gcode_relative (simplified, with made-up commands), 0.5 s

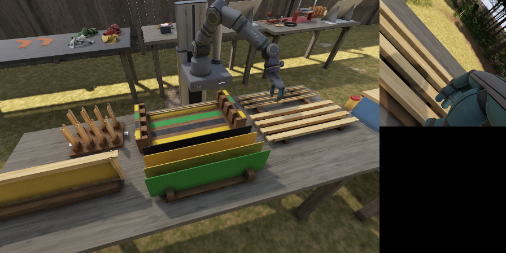R 527 244 111, 3 0 -100, 100 -1 3, 27, tips 13 20 104, 18 59 106, 3 59 105. Base. Camera 1129 -328 613, -71 16 -69, 25 97 -3

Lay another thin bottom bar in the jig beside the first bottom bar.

G91 G1 X-44.6 Y82.1 Z-38.7 A0.1 B1.0 C-0.1 S27.2
